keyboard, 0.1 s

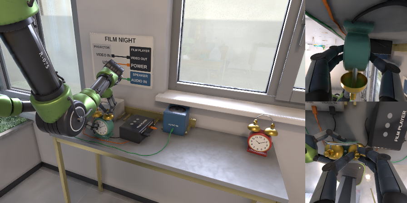R -215 423 898, 7 97 23, 97 -1 -25, 5, tips 0 -11 145, 12 11 146, -12 10 147. L -264 512 921, 84 42 -35, 39 0 92, 44, tips 0 31 145, 12 -30 146, -12 -30 146. Base. Camera 578, 1 38 92, 100 -2 0

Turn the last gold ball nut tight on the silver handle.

R> w1 e11 x5 L> x15
